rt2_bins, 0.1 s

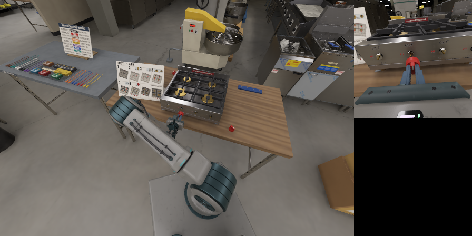R 582 -33 99, 80 -53 -30, -55 -83 0, 11. Base. Head -14 52. Camera -3 132 849, 60 -15 -78, -24 -97 0

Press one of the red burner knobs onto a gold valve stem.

0 133 128 130 128 128 128 254 128 128 128 128 128
